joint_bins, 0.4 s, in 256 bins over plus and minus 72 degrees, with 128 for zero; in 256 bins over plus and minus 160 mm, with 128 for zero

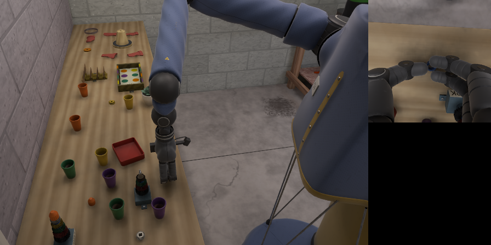R joints 104 12 -114 115 -66 3 81, 602 65 760, 0 0 -100, -34 94 0, 3, tips 0 -14 158, 15 9 159, -15 13 161. Torso joints 575. Camera 431 787 1556, 12 -79 -60, -99 -15 1

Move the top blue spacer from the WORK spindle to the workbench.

127 128 127 127 128 127 128 2 128 124 130 128 129 129 128 132 130 128
